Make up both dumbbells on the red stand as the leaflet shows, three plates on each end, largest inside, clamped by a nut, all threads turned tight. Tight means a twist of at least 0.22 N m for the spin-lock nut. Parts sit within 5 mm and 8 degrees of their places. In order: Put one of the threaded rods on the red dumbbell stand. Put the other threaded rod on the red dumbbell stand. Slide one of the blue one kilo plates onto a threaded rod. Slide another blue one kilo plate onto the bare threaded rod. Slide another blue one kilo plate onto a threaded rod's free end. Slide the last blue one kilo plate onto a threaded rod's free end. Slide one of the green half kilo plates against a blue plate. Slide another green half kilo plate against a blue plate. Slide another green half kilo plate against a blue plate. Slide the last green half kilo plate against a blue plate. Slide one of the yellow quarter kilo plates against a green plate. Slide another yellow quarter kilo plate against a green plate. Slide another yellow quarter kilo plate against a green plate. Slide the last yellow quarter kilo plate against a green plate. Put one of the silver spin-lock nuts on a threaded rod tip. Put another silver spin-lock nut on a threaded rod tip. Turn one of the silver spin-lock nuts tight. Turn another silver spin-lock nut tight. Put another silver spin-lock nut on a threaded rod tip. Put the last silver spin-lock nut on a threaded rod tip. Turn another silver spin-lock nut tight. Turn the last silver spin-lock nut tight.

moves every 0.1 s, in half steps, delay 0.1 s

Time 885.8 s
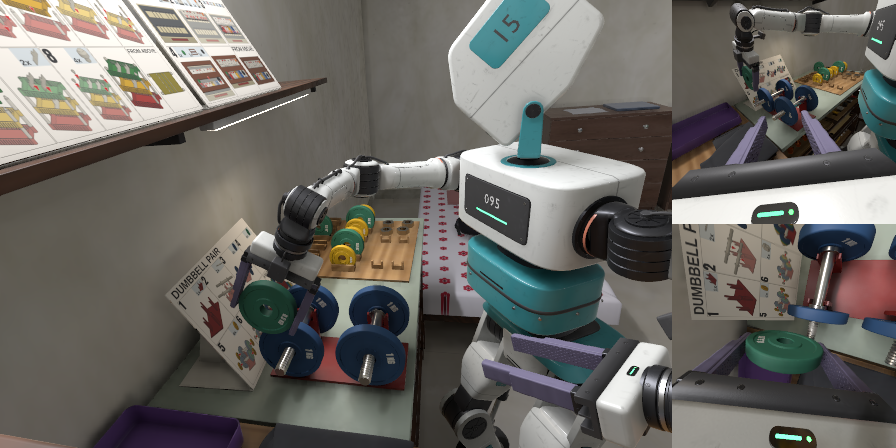C523 R447619409457590510587544479119e505567473 L545603358441530575579500562064e657574324

R500588448497498492500
R498596468498500496500
R498600484500500498500
R497594494
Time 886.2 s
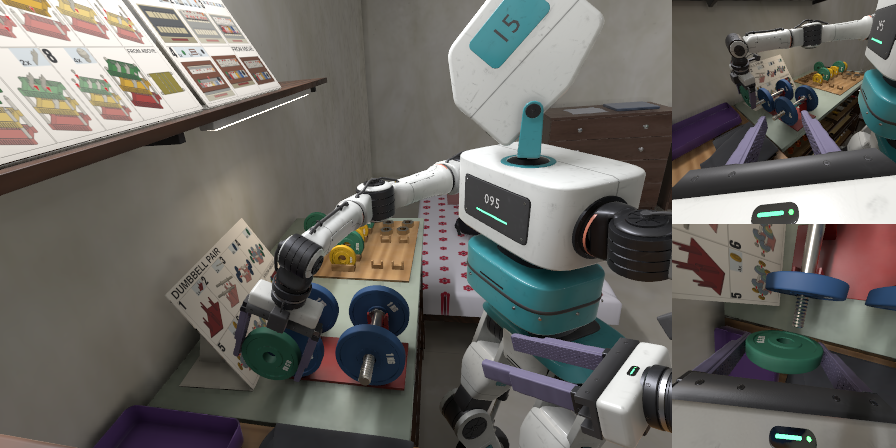C523 R448640399462592509590539479119e511578458 L545603358441530575579500562064e657574324

R498578500
R500548502
R500522502
hold
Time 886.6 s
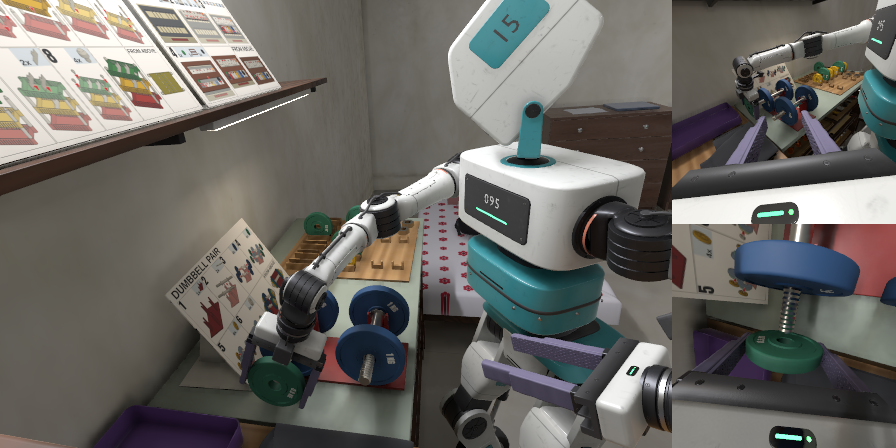C523 R448655398462592509590539479119e514587456 L545603358441530575579500562064e657574324

R500498500
hold
hold
R501494508500502500500
R502490516
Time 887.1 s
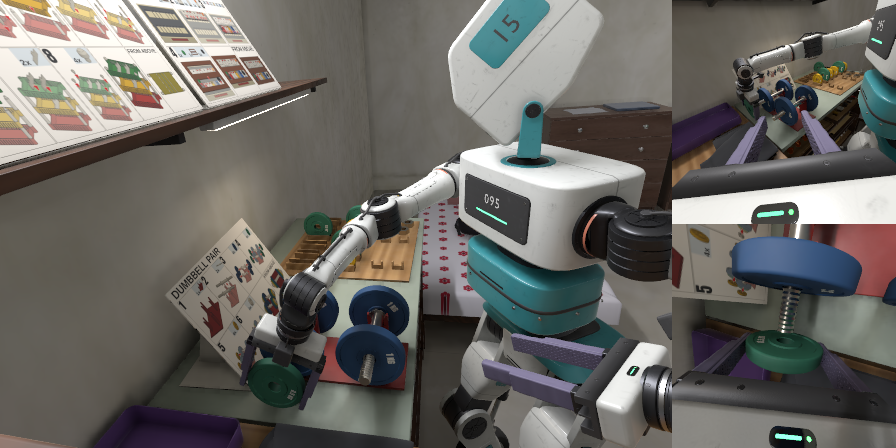C523 R448655398462592509590539479119e514587456 L545603358441530575579500562064e657574324

R500492522e478492535
R504494522e478492537
R506496521e480494534
R506498519 Le500496500
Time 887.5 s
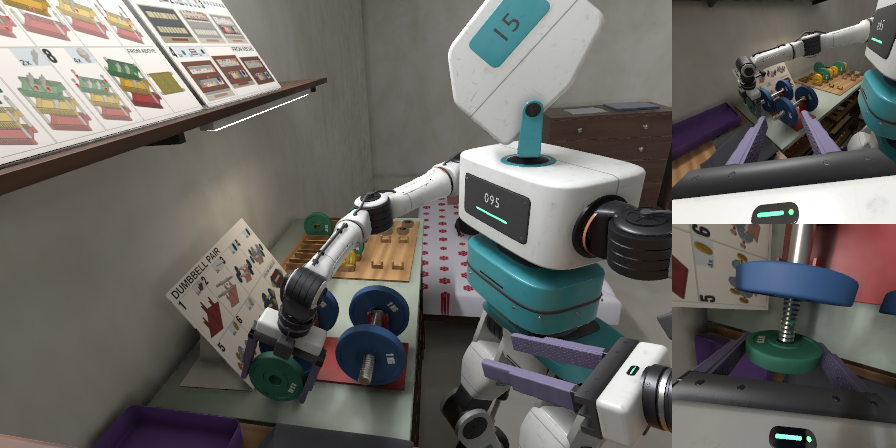C523 R448654402462592509589539478119e509586462 L545603358441530575579500562064e657574324

R504498514
hold
hold
hold
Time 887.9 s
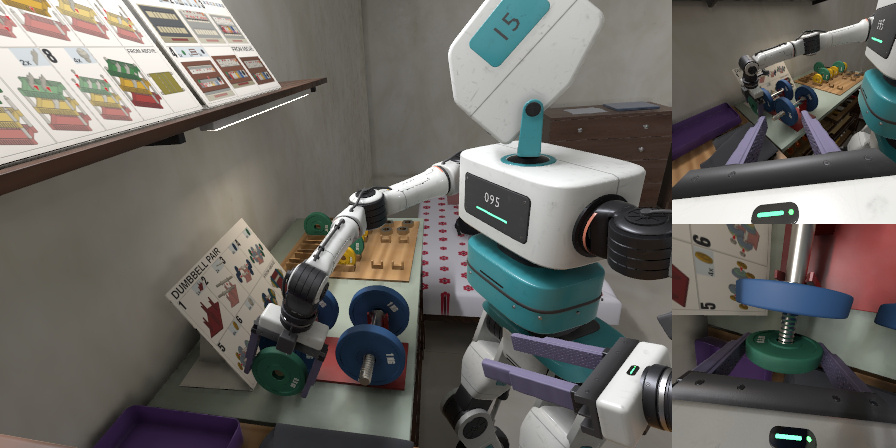C523 R449654405462592509590539478119e507586466 L545603358441530575579500562064e657573324

R500498502
R506498517
R510498535
R511496545
R512498549
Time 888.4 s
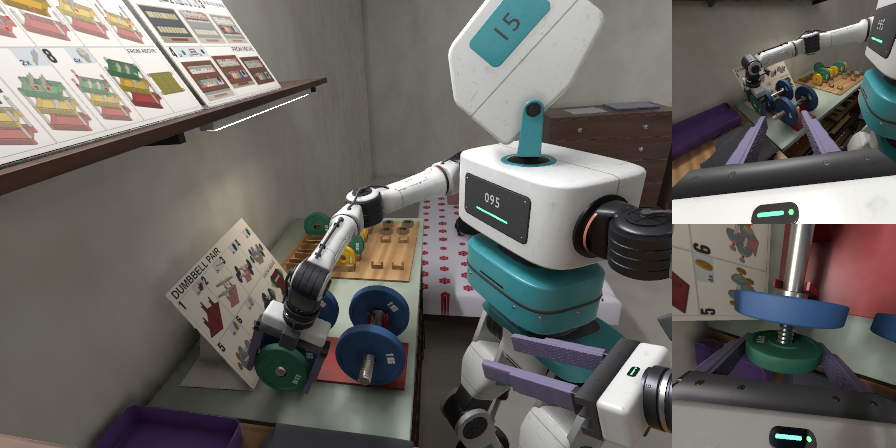C523 R450654409462592509589539478119e505586472 L545603358441530575579500562064e657573324

R510498539
R507500523500502500510
R503500510
hold
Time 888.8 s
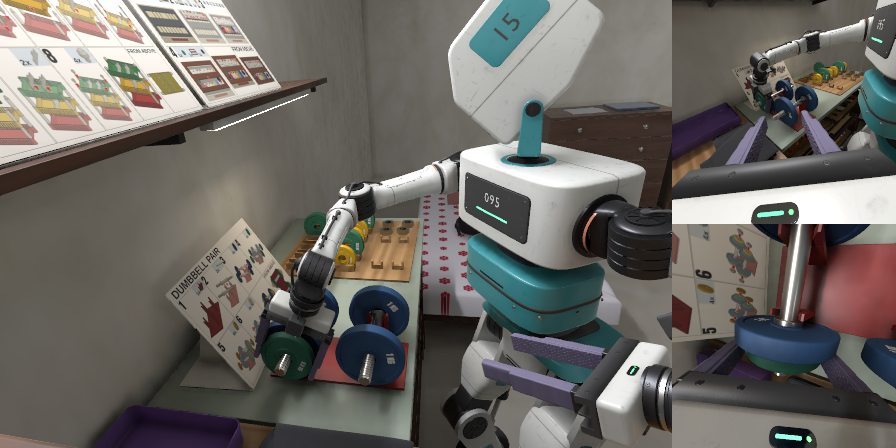C523 R452654417462592509589539478119e501586482 L545603358441530575579500562064e657573324

hold
hold
R500500500
R500500500
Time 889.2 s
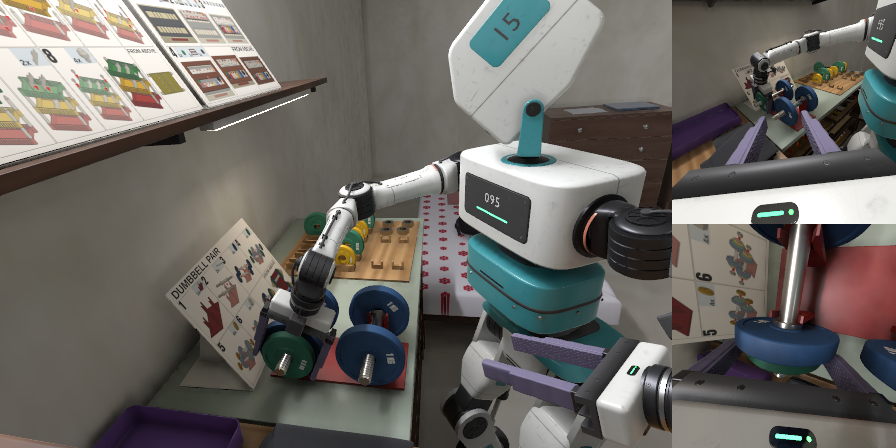C523 R452654417462592509589539478128e501586482 L545603358441530575579500562064e657573324

hold
hold
R507482493
R515458486
R520428480
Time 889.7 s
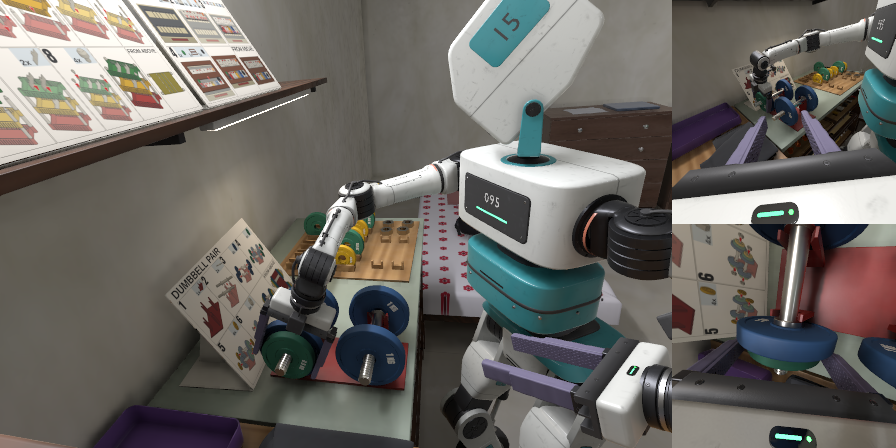C523 R453651416462592509589539478128e501585482 L545603358441530575579500562064e657573324

R520408480
R516402496
R510408517500500498500
R512436549499500494500
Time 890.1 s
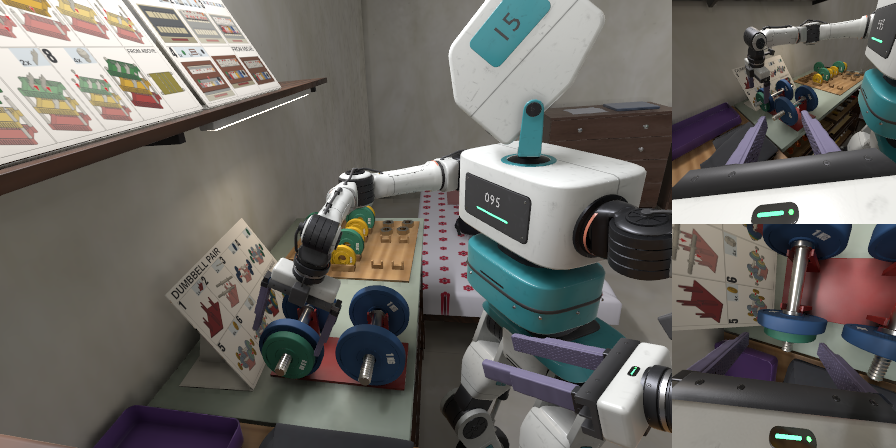C523 R456634414462592509589539478128e501577480 L545603358441530575579500562064e657573324

R517468577499500494500e486484576
R521490594499500492500e489496596
R524502604499500490500e496500607
R526506608499502490500e502508608 Le498496500
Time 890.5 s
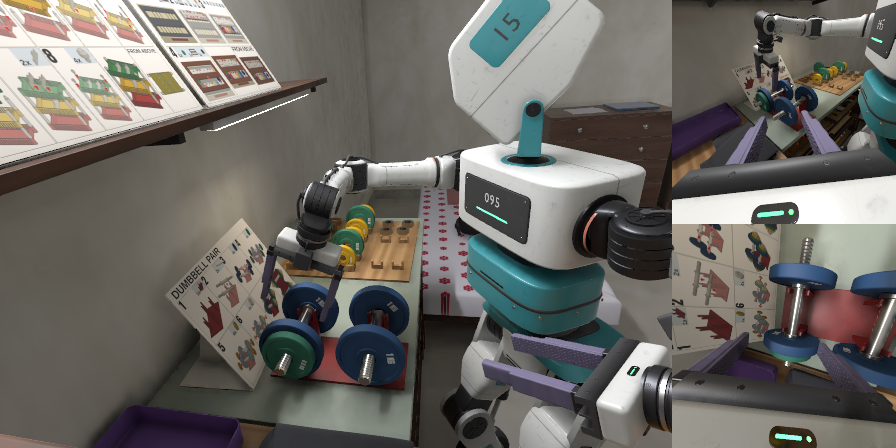C523 R461625431466594508591535478128e499573496 L545603358441530575579500562064e657573324

R526506608499502490500e510514604
R524508608499502490500e517512601
R524510608499502490500e528508604 Le500502500
R526508608499500490500
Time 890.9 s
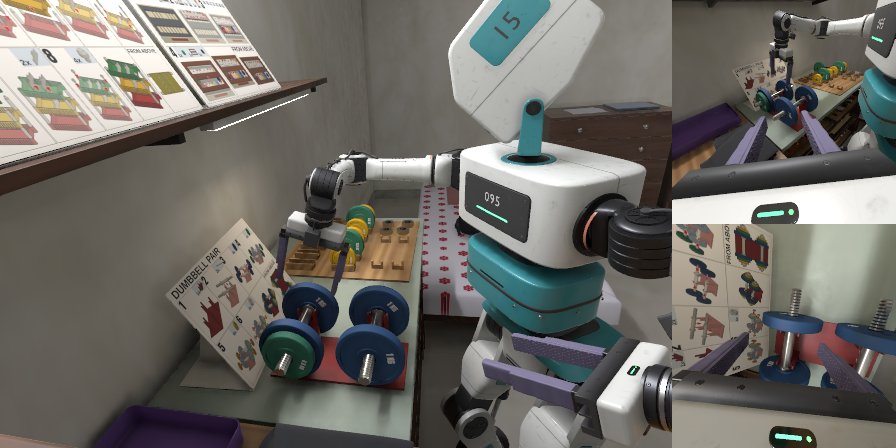C523 R465626452471596506593529476128e501575520 L545602358441530575579500562064e657572324

R526508608499500490500
R526508608499502490500
R526510608501502490500
R524508606501500492500
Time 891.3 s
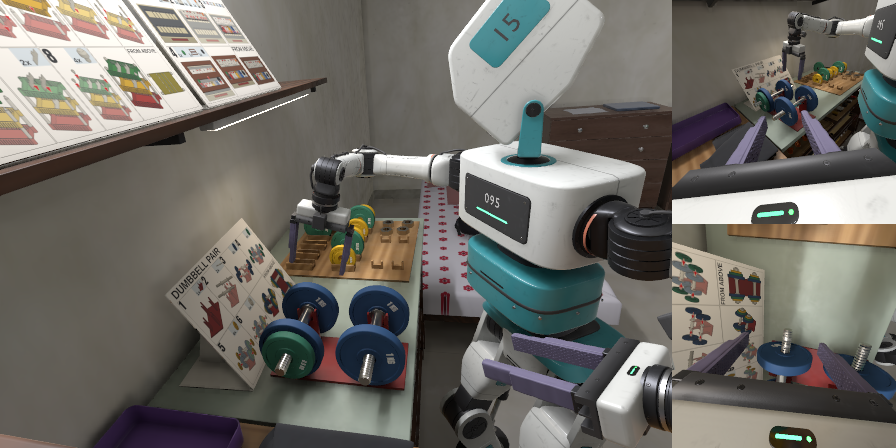C523 R472627479478598505594522475128e511577542 L545603358441530575579500562064e657573324

R524508606499500492500
R526508606499502490500
R526508606499502490500
R524508606499500492500
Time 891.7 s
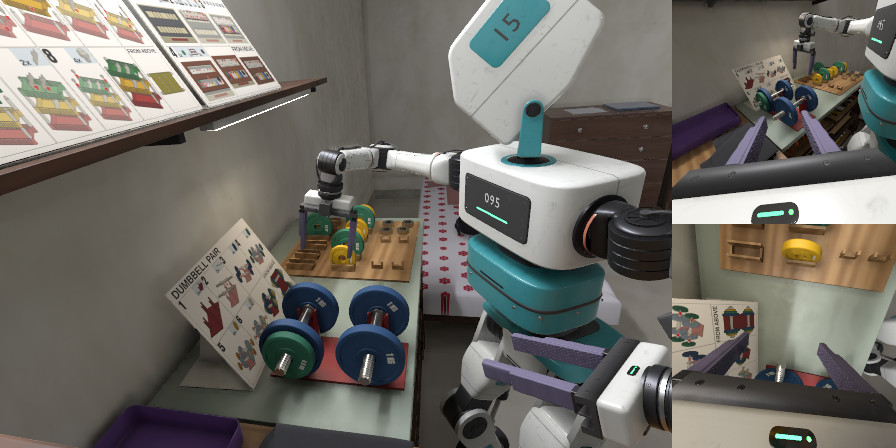C523 R477629502484599504595516475128e526578560 L545603358441530575579500562064e657573324

R524506606499500492500
R524506606499502492500
R526508606499502490500
R524508606499500490500
